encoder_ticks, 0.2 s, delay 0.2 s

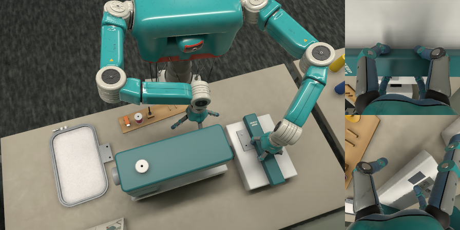R joints 98 29 -80 95 -89 82 -104, 441 -7 117, 10 2 -99, 98 17 10, 80, tips 0 -47 123, 96 0 109, 0 47 123, -95 0 110. L joints 89 51 -84 73 -82 81 94, 573 259 86, 0 -1 -100, 58 82 -1, 68, tips 0 40 123, 40 0 123, 0 -42 123, -43 0 123. Torso joints 347. Base. Camera 775 -164 1066, -37 7 -93, 12 99 2
3163,2375,1140,3131,1031,2983,869,80,0,-47,123,96,0,109,0,47,123,-95,0,110,3055,2626,1095,2882,1118,2966,3122,68,0,40,123,40,0,123,0,-42,123,-43,0,123,347,0,0,2048

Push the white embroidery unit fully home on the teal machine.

3163,2376,1140,3134,1031,2982,871,80,0,-47,123,95,0,109,0,48,123,-96,0,109,3066,2594,1096,2863,1118,2974,3143,53,0,11,112,-2,-2,102,-2,3,102,3,-2,102,347,0,0,2048
